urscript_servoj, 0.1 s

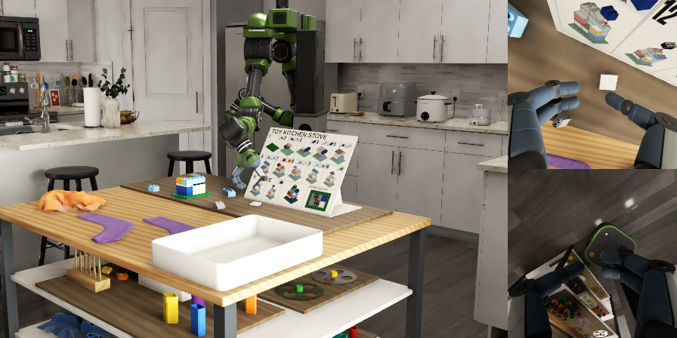R joints 0 -23 141 23 -85 147, 345 -174 996, 0 0 -100, -79 -62 0, 21, tips 0 -19 129, 12 18 131, -12 18 131. L joints 98 34 62 142 85 72, -67 810 936, 0 -2 -100, -99 17 0, 33, tips 0 26 129, 12 -25 130, -12 -25 131. Torso joints 710. Base. Camera -762 2923 1410, 30 -94 -18, -95 -30 0
servoj([-0.0038, -0.3978, 2.4551, 0.4085, -1.4819, 2.5673]) # right
rq_move(213) # right
set_thumb([0.000, -0.019, 0.129]) # right
set_index([0.012, 0.018, 0.131]) # right
set_middle([-0.012, 0.018, 0.131]) # right
servoj([1.7035, 0.5916, 1.0848, 2.4754, 1.4780, 1.2608]) # left
rq_move(188) # left
set_thumb([0.000, 0.026, 0.129]) # left
set_index([0.012, -0.025, 0.130]) # left
set_middle([-0.012, -0.025, 0.131]) # left
set_torso([0.710])
set_base([0.000, 0.000, 0.0000])

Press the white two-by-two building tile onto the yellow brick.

servoj([-0.0031, -0.3974, 2.4545, 0.4084, -1.4820, 2.5665]) # right
rq_move(214) # right
set_index([0.012, 0.018, 0.130]) # right
servoj([1.7454, 0.6178, 1.0160, 2.4774, 1.4212, 1.2853]) # left
set_thumb([0.000, 0.025, 0.129]) # left
set_index([0.012, -0.024, 0.131]) # left
set_middle([-0.012, -0.024, 0.131]) # left
set_base([0.000, 0.000, -0.0002])
